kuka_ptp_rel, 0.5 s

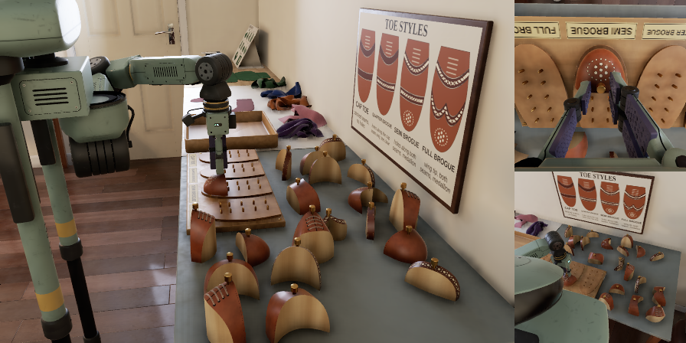R joints -96 101 70 138 68 95 143, 499 125 893, 0 0 -100, 13 99 0, 25. Torso joints 594. Base. Camera 309 -907 1312, 25 89 -39, 96 -28 -1

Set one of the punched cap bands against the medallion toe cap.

PTP_REL {A1 2.44, A2 3.96, A3 -3.50, A4 -2.75, A5 -4.99, A6 0.32, A7 -7.96}
GRIP(26.1)
